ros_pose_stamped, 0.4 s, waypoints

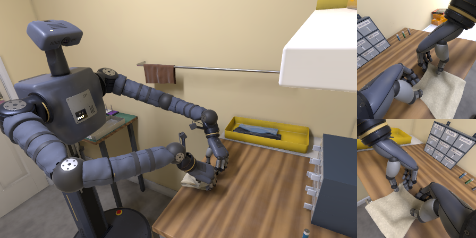R 642 27 169, -17 27 -95, 94 32 -8, 15, tips 15 32 124, 21 62 125, 4 62 125, -13 62 122, -27 62 109. L 653 96 170, -23 -22 -95, -85 53 8, 16, tips 15 -31 124, 21 -63 125, 4 -63 125, -12 -62 121, -28 -63 109. Base. Camera 860 -591 768, -40 81 -44, 91 40 -8
right_pose: {position: {x: 0.6424, y: 0.0266, z: 0.1686}, orientation: {x: -0.578, y: -0.800, z: -0.060, w: 0.150}}
right_gripper: {position: 0.0154}
right_thumb: {thumb_x: 0.0152, thumb_y: 0.0317, thumb_z: 0.1245}
right_index: {index_x: 0.0212, index_y: 0.0621, index_z: 0.1250}
right_middle: {middle_x: 0.0042, middle_y: 0.0620, middle_z: 0.1253}
right_ring: {ring_x: -0.0125, ring_y: 0.0617, ring_z: 0.1216}
right_little: {little_x: -0.0269, little_y: 0.0619, little_z: 0.1091}
left_pose: {position: {x: 0.6533, y: 0.0962, z: 0.1703}, orientation: {x: 0.485, y: -0.859, z: 0.043, w: 0.156}}
left_gripper: {position: 0.0165}
left_thumb: {thumb_x: 0.0148, thumb_y: -0.0312, thumb_z: 0.1242}
left_index: {index_x: 0.0205, index_y: -0.0627, index_z: 0.1247}
left_middle: {middle_x: 0.0042, middle_y: -0.0626, middle_z: 0.1250}
left_ring: {ring_x: -0.0123, ring_y: -0.0618, ring_z: 0.1214}
left_little: {little_x: -0.0275, little_y: -0.0633, little_z: 0.1094}
base: {forward: 0.0000, left: 0.0000, turn_left: 0.000}

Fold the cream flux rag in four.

right_pose: {position: {x: 0.6463, y: 0.0281, z: 0.1690}, orientation: {x: -0.581, y: -0.799, z: -0.079, w: 0.134}}
right_gripper: {position: 0.0263}
right_thumb: {thumb_x: 0.0153, thumb_y: 0.0262, thumb_z: 0.1245}
right_index: {index_x: 0.0213, index_y: 0.0678, index_z: 0.1252}
right_middle: {middle_x: 0.0043, middle_y: 0.0675, middle_z: 0.1255}
right_ring: {ring_x: -0.0126, ring_y: 0.0676, ring_z: 0.1216}
right_little: {little_x: -0.0271, little_y: 0.0700, little_z: 0.1091}
left_pose: {position: {x: 0.6564, y: 0.0937, z: 0.1696}, orientation: {x: 0.489, y: -0.858, z: 0.065, w: 0.145}}
left_gripper: {position: 0.0250}
left_thumb: {thumb_x: 0.0148, thumb_y: -0.0272, thumb_z: 0.1242}
left_index: {index_x: 0.0205, index_y: -0.0667, index_z: 0.1247}
left_middle: {middle_x: 0.0042, middle_y: -0.0666, middle_z: 0.1250}
left_ring: {ring_x: -0.0123, ring_y: -0.0682, ring_z: 0.1215}
left_little: {little_x: -0.0275, little_y: -0.0693, little_z: 0.1094}
base: {forward: 0.0001, left: 0.0000, turn_left: 0.000}
